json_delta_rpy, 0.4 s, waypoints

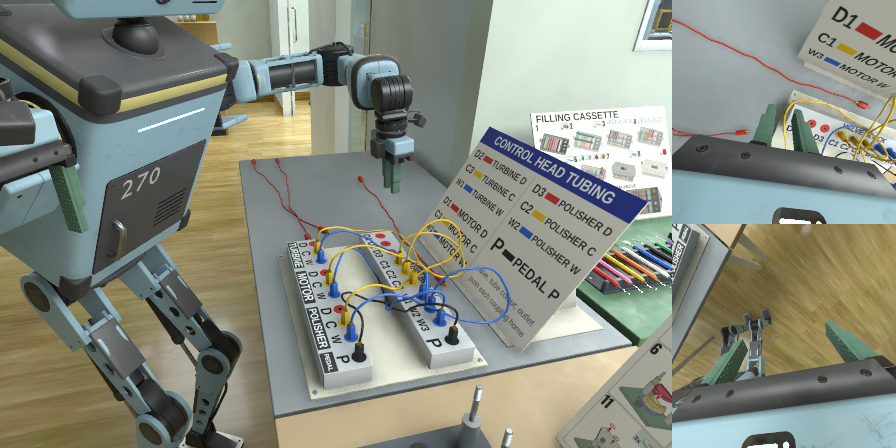R 299 -382 311, 0 0 -100, 0 -100 0, 110. L 492 302 142, 6 6 -100, 69 -72 0, 23. Base. Camera 707 -600 525, -32 82 -47, 93 37 1

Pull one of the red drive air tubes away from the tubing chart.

{"right": {"position": {"x": -0.1, "y": 0.1, "z": 0.0}}, "left": {"position": {"x": -15.7, "y": 47.6, "z": -7.7}, "rotation": {"roll": -6.7, "pitch": 6.9, "yaw": 29.7}}, "base": {"forward": 0.0, "left": -0.1, "turn_left": 0.0}}
